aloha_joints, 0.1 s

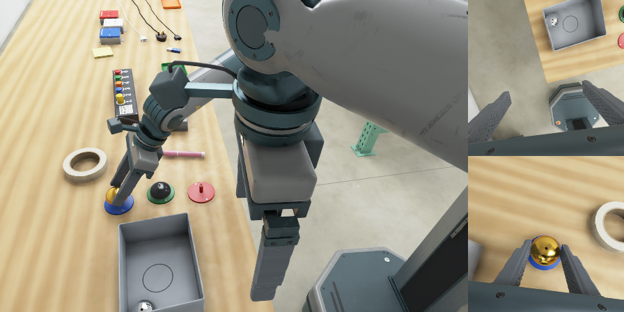R joints 81 11 -98 45 -106 48 -150, 917 -103 47, 51 10 -85, 20 -98 0, 52. L joints 116 35 -104 86 -70 93 -131, 657 230 343, 0 0 -100, 0 -100 0, 128. Torso joints 757. Camera 722 447 679, -11 -72 -69, -99 10 5
[2.019, 0.615, -1.809, 1.495, -1.215, 1.626, -2.293, 1.00, 1.409, 0.193, -1.710, 0.785, -1.846, 0.839, -2.611, 0.41, 0.757]

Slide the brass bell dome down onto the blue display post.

[2.019, 0.614, -1.809, 1.495, -1.215, 1.626, -2.293, 1.00, 1.398, 0.188, -1.711, 0.773, -1.848, 0.828, -2.615, 0.33, 0.757]
